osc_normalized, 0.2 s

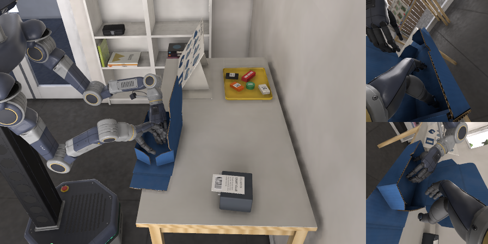R 540 -179 903, 57 -15 -81, 38 92 11, 57, tips 15 10 124, 21 83 125, 4 83 125, -13 83 121, -28 85 109. L 555 -20 814, 21 -6 -98, 15 99 -3, 96, tips 15 13 123, 21 -103 125, 4 -107 126, -13 -107 122, -28 -104 102. Base. Camera 600 -1073 1768, 4 76 -65, 99 -10 -5

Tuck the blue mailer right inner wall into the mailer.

[-0.029, -0.031, 0.027, 0.123, 0.083, -0.167, -0.21, 0.000, 0.000, 0.000, 0.000, 0.000, 0.000, 0.000, 0.000, 0.000, 0.000, 0.000, 0.000, 0.000, 0.000, 0.000, 0.000, 0.000, 0.000, 0.000, 0.000, 0.000, -0.83, 0.000, 0.000, 0.000, 0.007, -0.001, 0.001, 0.000, 0.000, 0.000, 0.000, 0.000, 0.000, 0.000, 0.000, 0.000, 0.000, 0.000, 0.000]
